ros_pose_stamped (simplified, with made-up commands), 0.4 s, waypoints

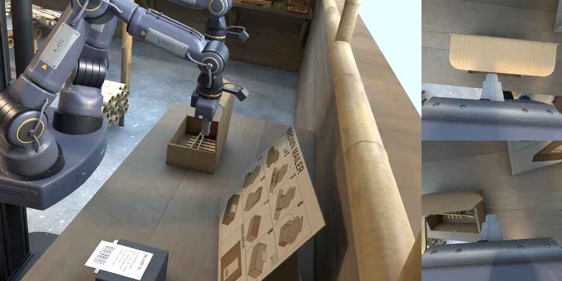R 504 -21 186, 1 21 -98, -6 -98 -21, 0. L 472 201 266, 1 0 -100, -5 -100 0, 0. Base. Camera 605 -1067 691, -7 89 -45, 98 15 13
right_pose: {position: {x: 0.5042, y: -0.0208, z: 0.1863}, orientation: {x: -0.994, y: 0.028, z: -0.002, w: 0.107}}
right_gripper: {position: 0.0000}
left_pose: {position: {x: 0.4716, y: 0.2013, z: 0.2655}, orientation: {x: -1.000, y: 0.024, z: -0.006, w: 0.001}}
left_gripper: {position: 0.0000}
base: {forward: 0.0000, left: 0.0000, turn_left: 0.000}

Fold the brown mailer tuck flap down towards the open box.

right_pose: {position: {x: 0.5053, y: -0.0218, z: 0.1852}, orientation: {x: -0.994, y: 0.031, z: -0.002, w: 0.107}}
left_pose: {position: {x: 0.5422, y: 0.1971, z: 0.2610}, orientation: {x: -1.000, y: 0.029, z: -0.003, w: 0.001}}
base: {forward: 0.0008, left: 0.0004, turn_left: 0.000}
